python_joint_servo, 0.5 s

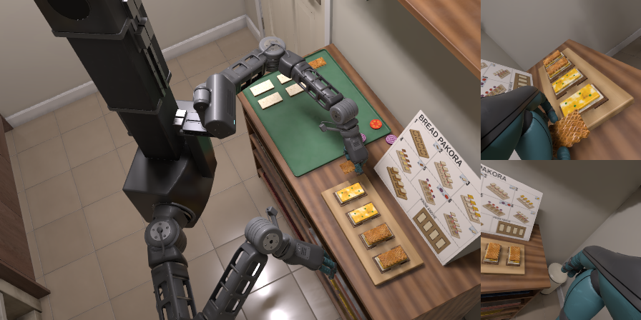R joints 91 68 -59 128 -102 96 -124, 451 -251 1134, 0 0 -100, 100 0 0, 96, tips 15 -12 123, 21 106 124, 4 106 125, -13 107 122. L joints 72 63 -81 105 90 -50 -17, 535 225 874, -1 2 -100, -58 82 2, 25, tips 16 -20 106, 16 -74 107, 7 -45 65, -10 -42 58. Torso joints 282. Base. Camera 541 -691 2404, -23 49 -84, 97 21 -14
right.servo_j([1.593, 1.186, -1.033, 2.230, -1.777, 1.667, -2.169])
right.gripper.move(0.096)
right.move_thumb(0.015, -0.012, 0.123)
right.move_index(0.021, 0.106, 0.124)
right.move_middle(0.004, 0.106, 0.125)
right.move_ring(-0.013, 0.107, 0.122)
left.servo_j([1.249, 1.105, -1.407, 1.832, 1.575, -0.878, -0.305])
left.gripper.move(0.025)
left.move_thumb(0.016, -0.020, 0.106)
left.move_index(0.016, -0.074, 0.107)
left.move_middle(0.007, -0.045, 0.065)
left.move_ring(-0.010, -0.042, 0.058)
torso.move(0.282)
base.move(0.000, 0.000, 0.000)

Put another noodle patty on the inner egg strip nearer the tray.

right.servo_j([1.592, 1.187, -1.033, 2.231, -1.777, 1.666, -2.169])
left.servo_j([1.280, 0.762, -1.441, 1.664, 1.407, -0.890, -0.093])
left.gripper.move(0.009)
left.move_thumb(0.016, -0.022, 0.105)
left.move_index(0.016, -0.071, 0.106)
left.move_ring(-0.010, -0.041, 0.058)
